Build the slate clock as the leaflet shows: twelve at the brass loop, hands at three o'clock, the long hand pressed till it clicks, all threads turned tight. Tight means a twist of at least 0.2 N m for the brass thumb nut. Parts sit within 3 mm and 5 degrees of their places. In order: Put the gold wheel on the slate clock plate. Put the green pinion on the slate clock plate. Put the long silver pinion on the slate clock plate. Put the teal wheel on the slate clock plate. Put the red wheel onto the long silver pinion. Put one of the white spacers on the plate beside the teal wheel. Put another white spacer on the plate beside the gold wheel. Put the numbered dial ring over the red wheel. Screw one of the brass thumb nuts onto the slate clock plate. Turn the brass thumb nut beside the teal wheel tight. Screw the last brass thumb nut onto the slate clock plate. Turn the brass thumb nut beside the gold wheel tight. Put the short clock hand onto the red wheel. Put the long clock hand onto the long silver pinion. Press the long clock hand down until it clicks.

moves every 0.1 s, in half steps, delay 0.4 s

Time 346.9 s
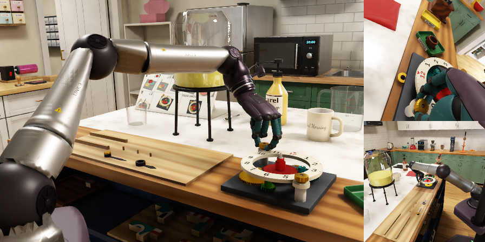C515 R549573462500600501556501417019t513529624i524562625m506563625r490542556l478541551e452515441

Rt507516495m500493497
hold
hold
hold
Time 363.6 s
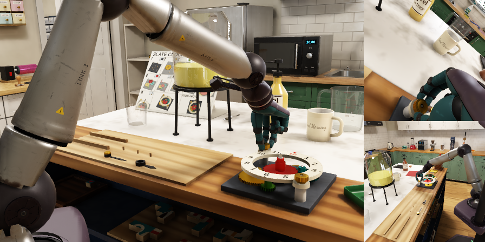C515 R549573462503600504562495578017t515529624i523562625m505560625r490540561l479540555e467484393

R499500498500526500500
R499500498500536500500
R499500498500538500500r499501499l500501499
R500500497500540500500
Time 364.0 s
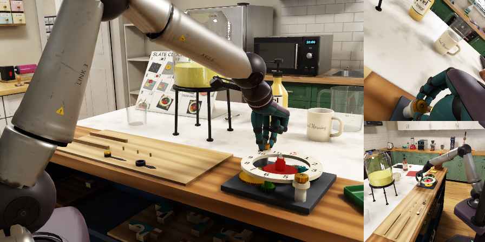C515 R549573462503600504562495578017t515528624i524561625m506560625r490541558l479540553e467484393

R500500497500538500500
R499500496502528499500
Rt510533487r500501499
hold
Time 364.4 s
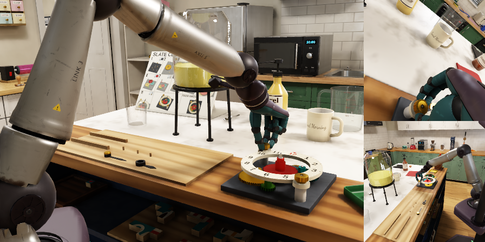C515 R549573463504600503574495567017t511529624i523561625m506560625r490542557l478541552e462484397

hold
R499498498t512533487
hold
R499500498500508500500
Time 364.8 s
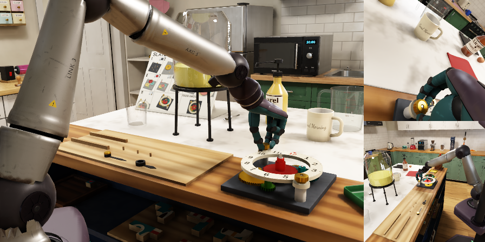C515 R549573462504600503585495553016t509529623i523561625m506560625r490542556l478541551e457484403

R499500498500524500500
R499500498500536500500
R497500500500544500500t513533486
R497498500500540500500
hold
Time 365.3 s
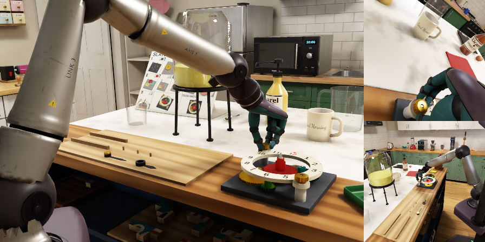C515 R549573462504600503586495550016t510529623i523561625m506559625r490543556l478541551e456484404

hold
hold
Rt515533486i497483493
hold
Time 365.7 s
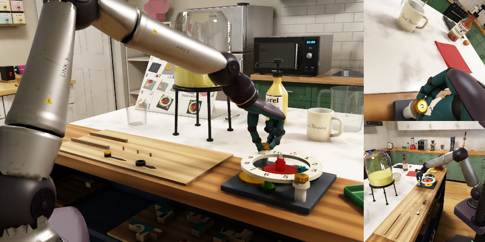C515 R549573462505600502595495530016t510529623i523561625m506559625r490543556l478541551e450487412

R500498500500504500500
R500500500500514500500
R498500501500526500500t516533485
R498500501500534500500
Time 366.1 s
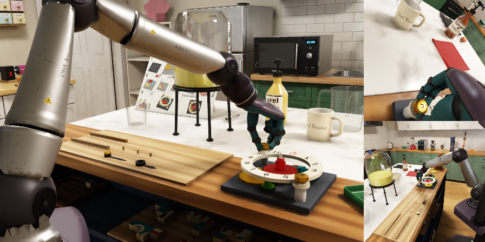C515 R549573462505600501596495528016t510529623i523561625m506559625r490543556l478541551e449488414

R498498501499536498500
R498498501500528497500t517534485
hold
hold
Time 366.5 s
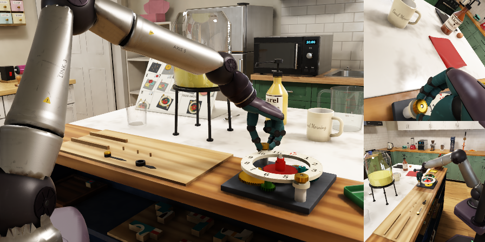C515 R549573462505600501598495519016t510529623i523561625m506559625r490543556l478541551e447489417

hold
Rt519534485i497482493
hold
Rt511518495i499491497m500492497
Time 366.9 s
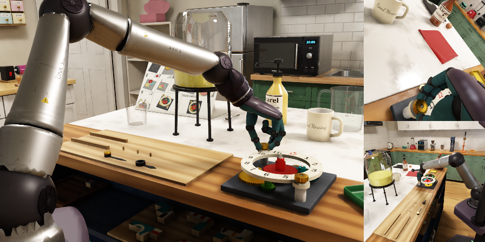C515 R549573462506600500600494506016t510529623i523561625m506559625r490543556l478541551e443493423

R498496501t499500500i501500500m500499500
R498490501t499498500i500502500m500502500
R498480501t500496500i499504500m500504500
R497464500t503491500i500511500m500512499r500499502l500499501
R496444498500500500500t505491500m500514499r501497503l501497503
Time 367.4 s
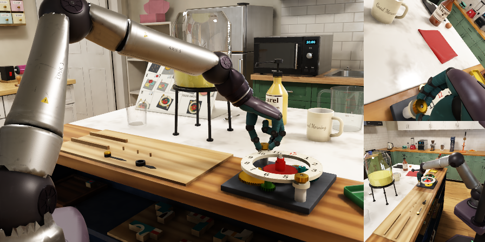C515 R549573462506600500600494505017t511529623i523561625m506559625r490543556l478541551e443493423

R477438499501494502500t505496501m500509500r500498506l501498505
R446444504501484502500t503500500i500502500m500502500r500499504
R414458507500476503500t502502500
R389474510500470503500t501502500m500499500r500500502l500500502e439458433
